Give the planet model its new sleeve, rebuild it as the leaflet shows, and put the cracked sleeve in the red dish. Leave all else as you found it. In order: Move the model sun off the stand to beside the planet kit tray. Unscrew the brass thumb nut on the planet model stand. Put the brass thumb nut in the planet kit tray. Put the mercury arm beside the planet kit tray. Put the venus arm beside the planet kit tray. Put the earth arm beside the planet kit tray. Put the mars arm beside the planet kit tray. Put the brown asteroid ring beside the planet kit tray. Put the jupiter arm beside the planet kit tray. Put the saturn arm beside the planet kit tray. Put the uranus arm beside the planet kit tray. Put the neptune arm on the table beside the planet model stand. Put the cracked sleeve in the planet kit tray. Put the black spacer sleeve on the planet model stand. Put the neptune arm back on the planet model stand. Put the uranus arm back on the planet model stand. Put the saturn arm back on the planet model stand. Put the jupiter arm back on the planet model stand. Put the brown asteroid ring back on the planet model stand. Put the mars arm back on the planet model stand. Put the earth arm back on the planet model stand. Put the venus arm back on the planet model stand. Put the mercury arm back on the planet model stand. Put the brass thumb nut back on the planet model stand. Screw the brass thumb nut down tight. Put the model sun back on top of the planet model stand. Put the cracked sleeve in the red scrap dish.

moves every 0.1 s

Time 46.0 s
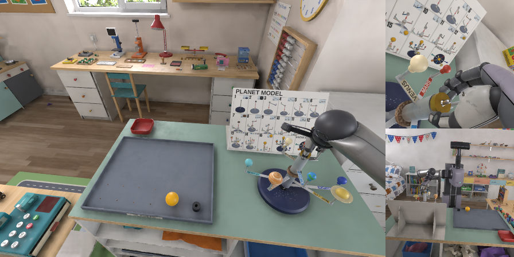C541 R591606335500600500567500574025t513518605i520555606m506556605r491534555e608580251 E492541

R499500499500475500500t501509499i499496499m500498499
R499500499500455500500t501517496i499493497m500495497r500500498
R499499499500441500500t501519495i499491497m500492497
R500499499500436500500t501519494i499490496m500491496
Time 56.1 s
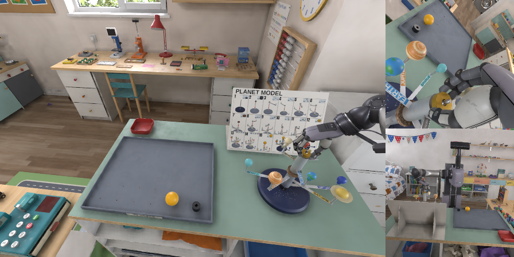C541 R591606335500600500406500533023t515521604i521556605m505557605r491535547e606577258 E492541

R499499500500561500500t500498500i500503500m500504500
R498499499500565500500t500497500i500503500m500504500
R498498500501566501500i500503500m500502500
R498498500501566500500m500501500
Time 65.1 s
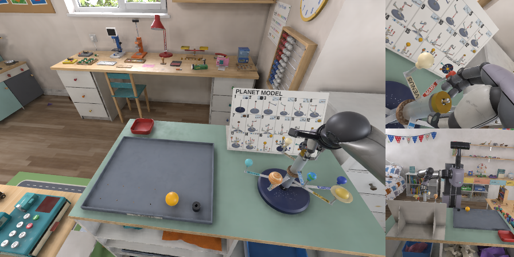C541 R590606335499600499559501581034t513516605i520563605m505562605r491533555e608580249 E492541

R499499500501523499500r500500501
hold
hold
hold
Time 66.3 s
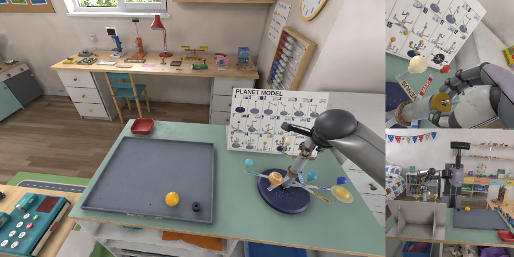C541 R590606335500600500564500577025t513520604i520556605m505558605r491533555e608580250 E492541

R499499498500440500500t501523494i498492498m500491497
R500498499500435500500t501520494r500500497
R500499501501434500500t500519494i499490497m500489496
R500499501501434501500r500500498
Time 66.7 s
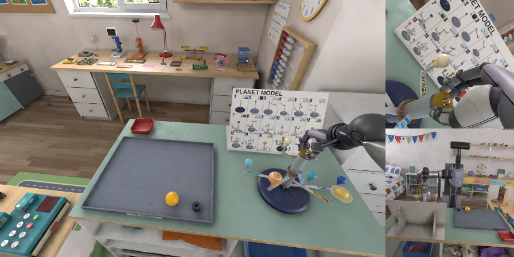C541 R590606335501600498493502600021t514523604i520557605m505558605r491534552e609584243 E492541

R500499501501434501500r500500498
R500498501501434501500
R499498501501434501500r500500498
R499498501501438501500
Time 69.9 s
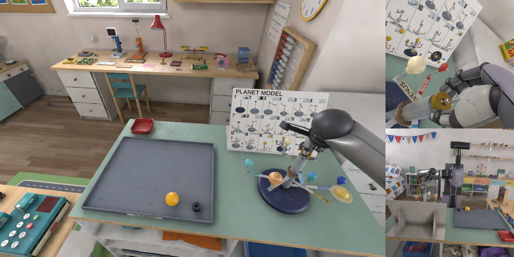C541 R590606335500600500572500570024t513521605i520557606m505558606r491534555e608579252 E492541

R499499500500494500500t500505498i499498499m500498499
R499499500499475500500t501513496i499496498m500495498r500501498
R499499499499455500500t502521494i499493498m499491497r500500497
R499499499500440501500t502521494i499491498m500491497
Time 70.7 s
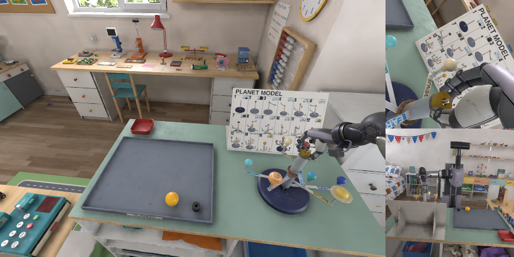C541 R590606335500600499464501593021t514523604i520556605m505557605r491534551e609584243 E492541

R499499501501434500500
R499499501501434500500t500519494m500491497r500501498
R499499501501438500500
R498498501501456501500e491488534
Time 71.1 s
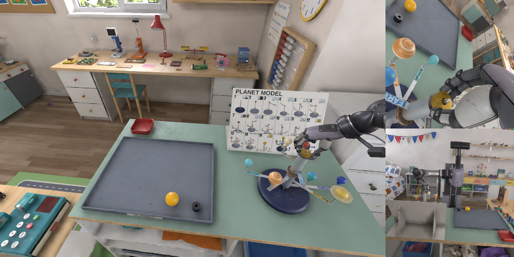C541 R591606335500600500409500541021t514523605i520556605m504557605r491535549e607578255 E492541

Rr500501498
R498499500500493500500
Rt498520493
hold
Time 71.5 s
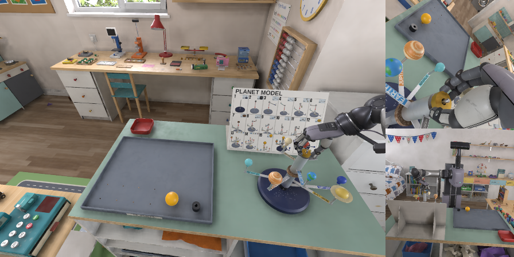C541 R590606335499600500405499530021t514523605i520556605m504556605r491536547e605577259 E492541

Rt498515496i499493499m500494498
R498499500499501499500t500505499i500498499m500498499
R498499500499506499500t501499500i500501500m500501500
R498499500499524499500t501498500i500502500m500502500
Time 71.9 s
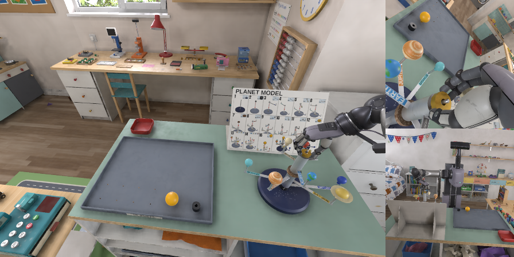C541 R590606335500600500406500535024t514520605i520557605m504557605r491536547e606577258 E492541

R499499500500545499500t500497500i500504500m500503500
R499499499500559500500t500497500i500505500m500505500
R498499499501563500500t499496500r500499504
R498499499501564500500i500502500m501502500r500498505
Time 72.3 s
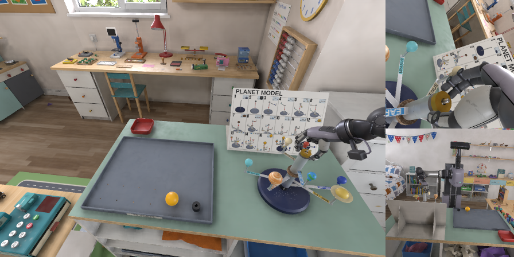C541 R590606335501600499451501587032t514517605i520562605m504562605r491535549e609582247 E492541

R498499500501564500500t499499499m501501500r500498506
R499499500501565500500r500499505
R499499500501565500500
R499499501501565500500t499500500
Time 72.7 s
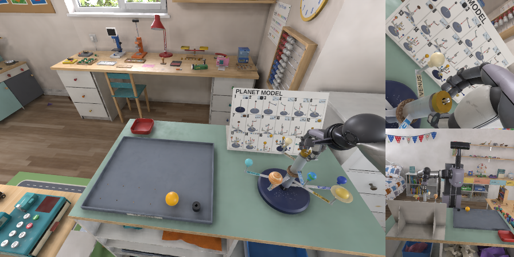C541 R590606334500600499528501596033t513516604i520562605m505562605r491533555e609583244 E492541

R499499501501562500500
R499499501501543500500
R499499501500522499500
hold
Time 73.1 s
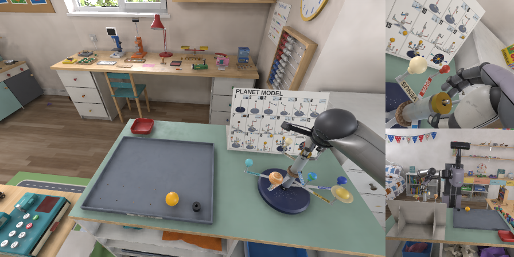C541 R590605335500600500570500572033t512516604i520562605m505562605r491533555e608579251 E492541

R500499499
R499499499500500500500
Rt500504500i500496500m500496500
R499500500500499500500i500495500
R499500500500498500500t500504500m500495500
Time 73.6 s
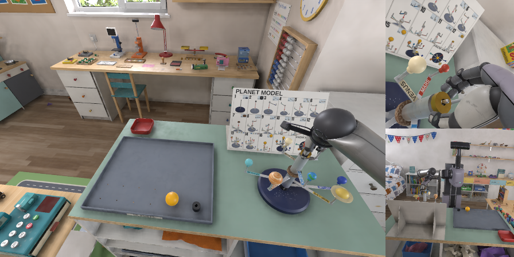C541 R590605335500600500570500572028t513519604i520559605m505560605r491533555e608579252 E492541

R499500500500497500500t500504500i500495500m500495500
R499499499500497500500t500499500i500495500m500495500
R499499499500497500500i500497500m500501500
R499499499500494500500t500507499i499497499m500497499
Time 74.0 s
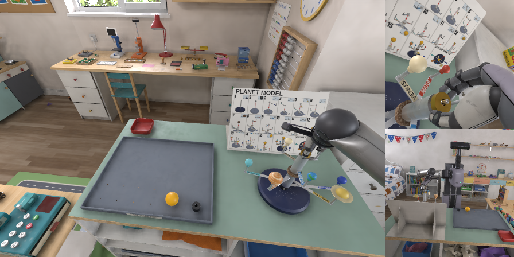C541 R591606335500600500567500574025t513519604i520556606m505557606r491533555e608580251 E492541

R498499499500476500500t501516496i499495498m500494497r500500498
R498499499500455500500t502521494i499491497m499490496
R499499499500440500500t501518495i499490497r500500497
R500499499500435500500t501518495i499489497m499490497
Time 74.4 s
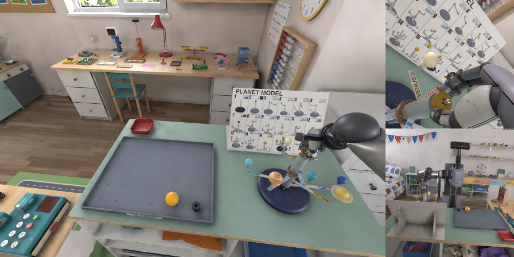C541 R590606335500600499528501596022t513522604i520556605m505557605r491533553e609583245 E492541

R500499500501435500500r500500498
R500499500501435501500r500500498
R500499500501435501500r500500498
R500499500500434501500
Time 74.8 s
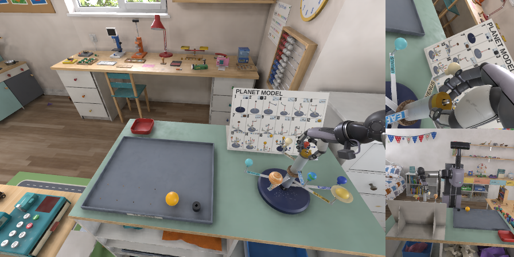C541 R591606335500600499450501586021t514522604i521555605m504556605r491534551e609583245 E492541

R499499501500434500500t499518494m501490496r500501498
R499499501500437500500
R499499501500456501500
R499499500500478501500r500501498
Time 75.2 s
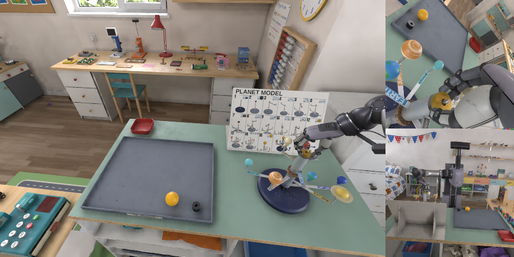C541 R591606335500600500405500530021t514522604i521555605m505556605r491534549e606576259 E492541

R499499500
hold
hold
R499499500500501499500t498514496i498493498m500493497r500501500
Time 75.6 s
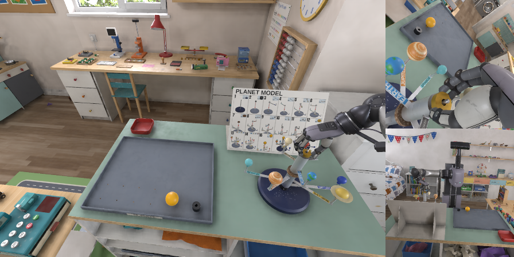C541 R591606335499600500403499525021t514522604i521555605m505556605r491535547e605575260 E492541

R499499500500506499500t499505499i499497499m500498499
R499499500499525499500t500499500i500501500m500501500r500500501
R499499500499546500500t500498500i500502500m500502500r500499500
R499499500500560500500t501497500i500503500m500503500
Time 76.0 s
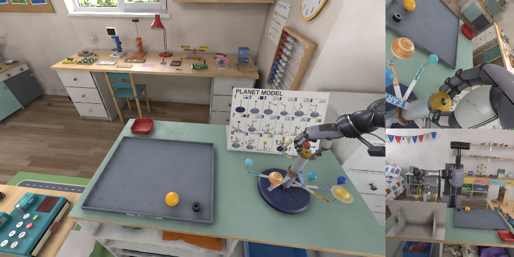C541 R591606335501600499418501557025t514520604i521558605m506558605r491535547e607578254 E492541

R499499499501565500500t501496500i500504500m500504500
R498499499501566500500t500496500i500505500m500504500r500499503
R498499500501567501500t499498500i499503500r500499505
R498498501501567500500r500499506
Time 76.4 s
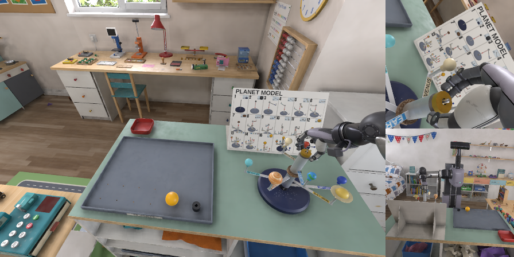C541 R590606335500600499486501599033t514516604i520562605m506562605r491534551e609584243 E492541

R499499501501567500500t499500500r500499505
R499499501501567500500t499500500r500500504
R499499501501563500500
R499499500501544499500
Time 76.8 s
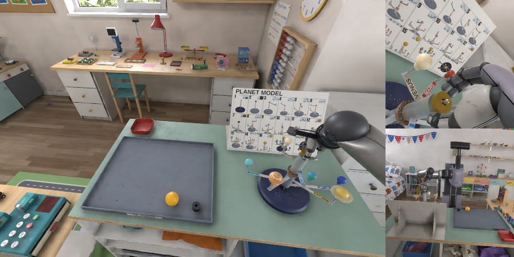C541 R590605335499600500561500579034t513516604i520562605m506562605r491534555e609581248 E492541

R499499500500523499500
hold
hold
hold
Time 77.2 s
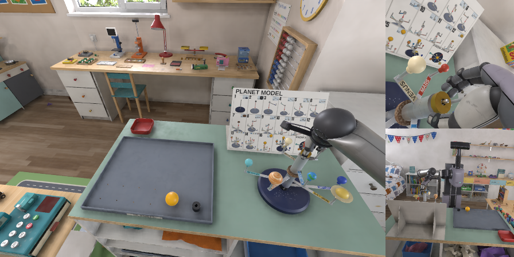C541 R590605335500600500570500571034t513516604i520562605m506562605r491534555e608579252 E492541

R499499500500498500500t500504500i500496500m500496500
Rt500505500i500495500m500495500
R499500500500497500500
R499500499500497500500t500504500i500495500m500495500
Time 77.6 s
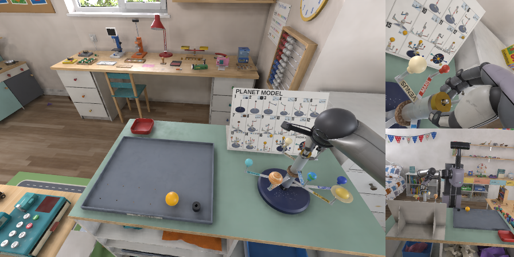C541 R590605335500600500568500573026t513520604i520558605m506558605r491534555e608579252 E492541

R499500499500497500500t500499500i500495500m500495500
R499499500500494500500t500503500i500499500m500499500
R499500500500475500500t500510498i499496499m499496498r500500498
R498500499500455500500t501519495i499493498m499493497
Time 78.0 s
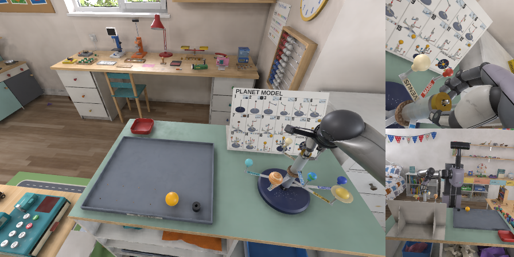C541 R590606335500600499553501585023t513521605i520556605m505557605r491534555e609580249 E492541

R499499499500441500500t501520494i499491497m500492496r500500497e505511474
R500499499500436500500t501519494i499489497m500489496
R500499500500434500500r500500498
R499499500501434501500r500500498
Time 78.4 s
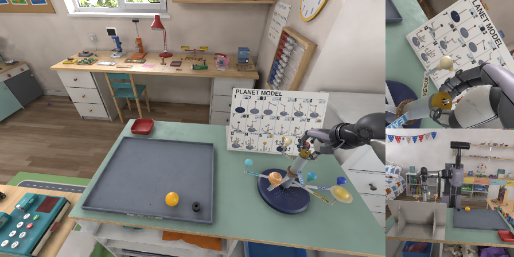C541 R590606335500600498478502597021t514522604i520556605m505556605r491534552e609584243 E492541

R499499500501434501500r500500498
R499499500501434501500
R499498500501434500500t500519494r500500498
R499498500501438500500e488482545
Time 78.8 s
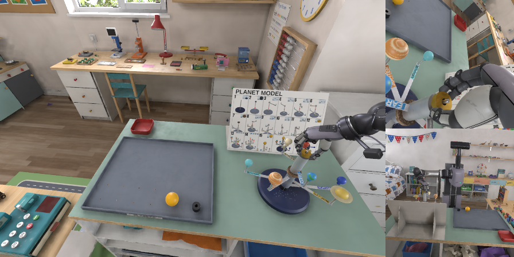C541 R591606335500600499414501551021t514522604i521556605m505556605r491534550e608579252 E492541

R498498500501457501500
Rr500501498
hold
R498499500500499499500
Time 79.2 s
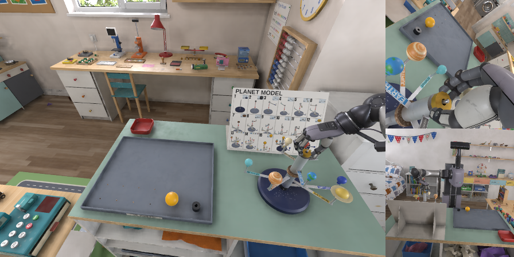C541 R590605335499600500403499525021t514522604i520555605m505556605r491535548e605576260 E492541

hold
Rt499515496i498493498m500493498r500501499
Rt500505499i499498499m500498499r500501500
R499499500500505500500t500499500i500501500m500501500r500500501
R499499500500525500500t500498500i501502500m500502500r500499501
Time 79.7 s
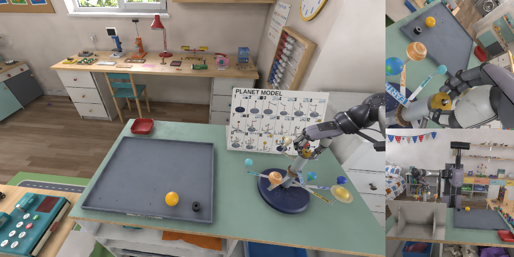C541 R590605335500600499404500526023t514520605i520556605m505556605r491536547e605576260 E492541

R499499500500546499500t500498500i501503500m500504500
R499499499500561499500t500497500i500504500m500505500
R499499499501565500500t499496500i499505500r500499503
R498498499501566500500t499497500r500499505
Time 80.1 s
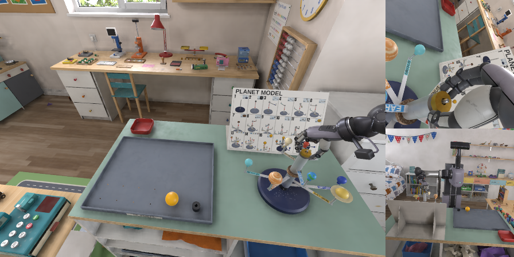C541 R591606335501600499439502579031t514517605i521560605m505561605r491534548e609581247 E492541

R498499500501566501500t499499500
R498499500501567500500m501501500r500500504
R499499501501567500500r500500503
R499499501501567500500
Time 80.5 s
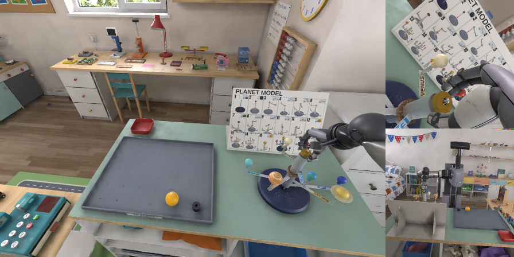C541 R590606334500600499517501599034t513516605i520563605m505562605r491534554e609583244 E492541

R500499501501564500500
R500499501501545499500
hold
hold
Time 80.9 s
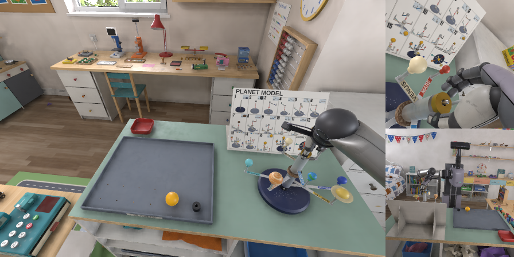C541 R591605335500600500569500572034t513516605i520563605m506563605r491534555e608579251 E492541

hold
R499499499
Rt500505500i500496500m500496500
R498499500500499500500t500506500i500495500m500495500
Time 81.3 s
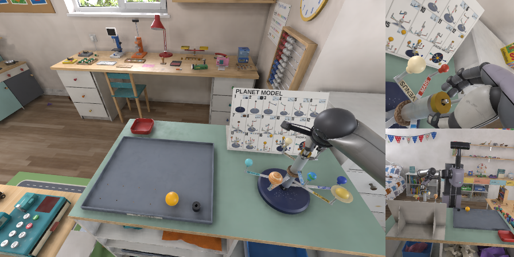C541 R591605335500600500570500572033t513517605i520562605m506562605r491534555e608579252 E492541

R499499500500498500500i500495500
R499500499500498500500t500505500i500495500m500495500
R499500499500497500500t499500500i500495500m500499500
R499500500500497500500t500501500i500499500
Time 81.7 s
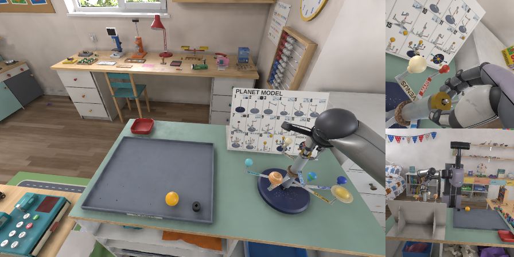C541 R591605335500600500568500573024t513521605i520557606m506558606r491534555e608579251 E492541

R499499500500494500500t500509498i499496499m499496499
R499499499500476500500t501517495i499493498m499492497r500500498
R499499499500455500500t502522493i499491497m499490496
R499499499500440500500t501520493i499491497r500500497
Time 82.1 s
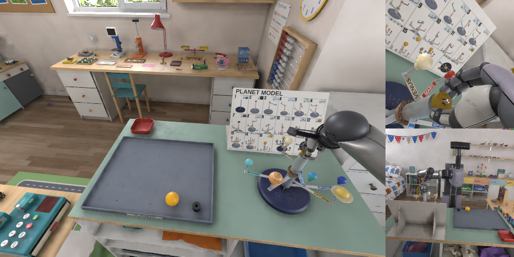C541 R590605335500600499546501589021t514523604i520556605m505557605r491534554e609582247 E492541

R499499500500436501500t501520494i499489497m500490497
R499499500500435501500r500500498
R499499500501434501500t500519494r500500498
R499499500501434500500
